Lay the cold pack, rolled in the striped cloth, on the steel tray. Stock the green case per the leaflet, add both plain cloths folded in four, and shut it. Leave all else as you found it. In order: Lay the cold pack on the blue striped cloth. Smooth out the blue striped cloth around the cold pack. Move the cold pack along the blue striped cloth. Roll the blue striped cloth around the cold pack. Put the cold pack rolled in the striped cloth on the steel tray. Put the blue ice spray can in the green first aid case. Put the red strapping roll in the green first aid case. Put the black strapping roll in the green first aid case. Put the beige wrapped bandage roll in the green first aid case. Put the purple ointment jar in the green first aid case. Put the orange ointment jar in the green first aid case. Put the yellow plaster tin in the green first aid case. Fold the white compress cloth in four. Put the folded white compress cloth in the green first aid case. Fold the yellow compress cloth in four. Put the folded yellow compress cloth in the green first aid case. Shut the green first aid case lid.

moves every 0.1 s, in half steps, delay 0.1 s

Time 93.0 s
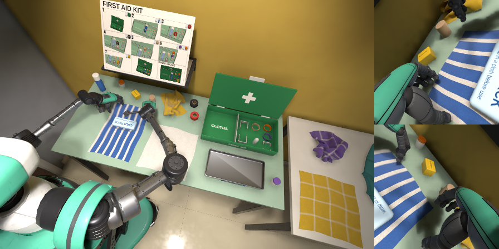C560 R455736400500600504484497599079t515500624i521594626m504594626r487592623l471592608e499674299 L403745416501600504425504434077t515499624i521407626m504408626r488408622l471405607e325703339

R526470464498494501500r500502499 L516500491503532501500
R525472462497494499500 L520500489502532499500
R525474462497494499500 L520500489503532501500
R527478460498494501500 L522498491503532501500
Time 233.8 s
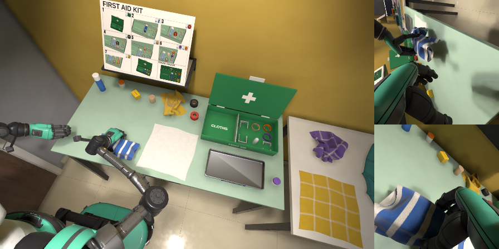C560 R417729353500600500523500597059t517498624i521571626m504571626r487571622l472589609e477691275 L345722365517571569407488535083t515503625i521404626m504404625r487404622l472404607e261650289

hold
hold
hold
hold
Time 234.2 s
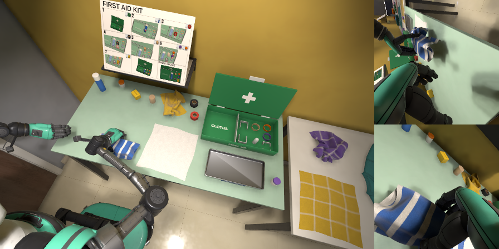C560 R417729353500600500523500597059t517498624i521571626m504571626r487571622l472589609e477691275 L345722365517571569407488535083t515503625i521404626m504404625r487404622l472404607e261650289

hold
hold
B500498500
B501492500
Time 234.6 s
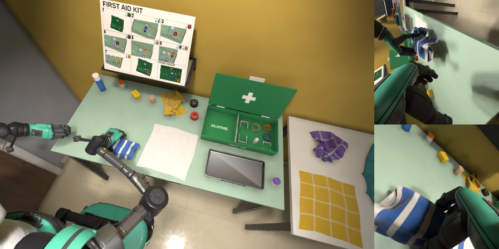C560 R417729353501600500523500597059t517498624i521571626m504571626r487571622l472589609e478691275 L345722365517571569407488535083t515503625i521404626m504404625r487404622l472404607e261650289

B502483500
B503472501
B504462501
B505454501
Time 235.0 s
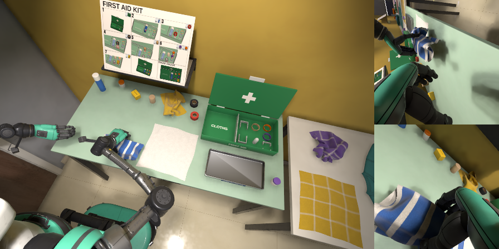C560 R427729352501600500523500597059t517498624i521571626m504571626r487571622l472589609e488691273 L356722363517571569407488535083t515503625i521404626m504404625r487404622l472404607e272650287

B506447500
B507440501
B507436501
B507434501
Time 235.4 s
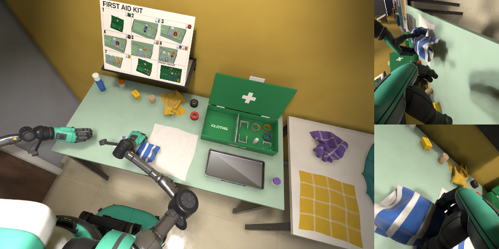C560 R452729349501600500523500597059t517498624i521571626m504571626r487571622l472589609e513691270 L380722360516571569407488535083t515503625i521404626m504404625r487404622l472404607e296650284

B507433501
B507433501
B507436501
B507441501
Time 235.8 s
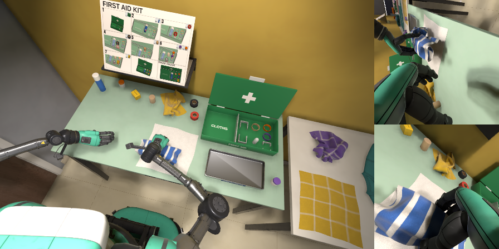C560 R480729345500600500522500597059t517498624i521571626m504571626r487571622l472589609e541691267 L409722356516571569407488534083t515503625i521404626m504404625r487404622l472404607e324650280

B506447501
B505454501
B504463501
B503473500
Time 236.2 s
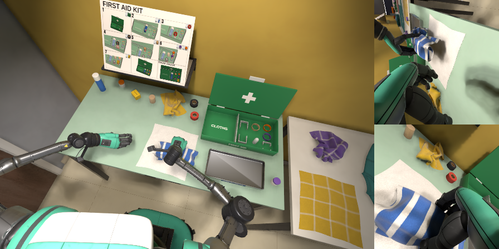C560 R499729343500600500522500598059t517498624i521571626m504571626r487571622l472589609e557691265 L427722354516571569407487534083t515503625i521404626m504404625r487404622l472404607e340650277

B502483500
hold
hold
hold
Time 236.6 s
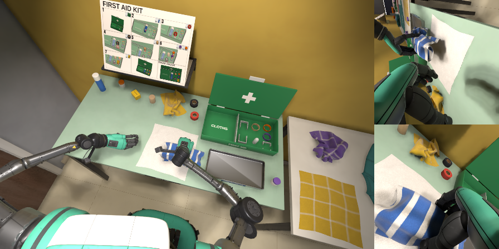C560 R504729342500600500522500598059t517498624i521571626m504571626r487571622l472589609e565691264 L432722353516571569407487534083t515503625i521404626m504404625r487404622l472404607e348650276

hold
hold
hold
hold
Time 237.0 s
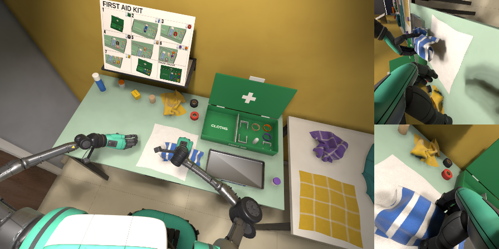C560 R504729342500600500522500598059t517498624i521571626m504571626r487571622l472589609e565691264 L432722353516571569407488534083t515503625i521404626m504404625r487404622l472404607e348650276

hold
hold
hold
hold
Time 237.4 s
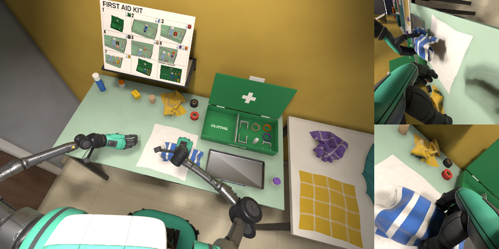C560 R504729342501600500522500598059t517498624i521571626m504571626r487571622l472589609e565691264 L432722353516571569407488534083t515503625i521404626m504404625r487404622l472404607e348650276

hold
hold
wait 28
R508494499
R517488501
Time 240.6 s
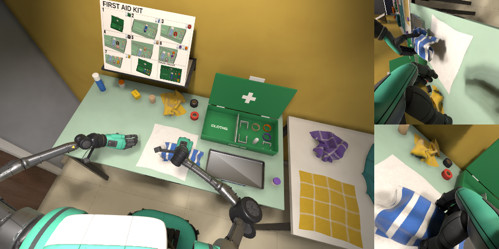C560 R504729342500600500522500598059t517498624i521571626m504571626r487571622l472589609e565691264 L432722353516571569407488534083t515503625i521404626m504404625r487404622l472404607e348650276

R534478501
R549472503500502500500
R558476502
R558484502
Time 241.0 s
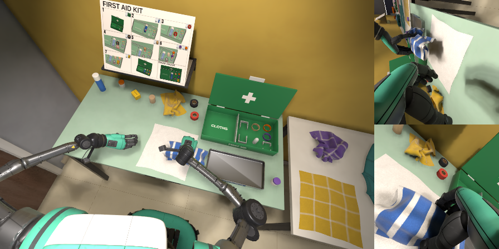C560 R511726343501600500523500597059t517498624i521571626m504571626r487571622l472589609e569689262 L432722353516571569407488534083t515503625i521404626m504404625r487404622l472404607e348650276

R558492502
R559496502
R561498501
R561498501e529482472
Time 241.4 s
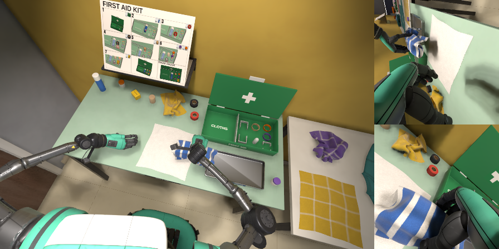C560 R525724343501600500523500597059t517498624i521571626m504571626r487571622l472589609e577686255 L432722353516571569407488534083t515503625i521404626m504404625r487404622l472404607e348650276

R562498503500502500500
R562498503
R561498501
R563498500
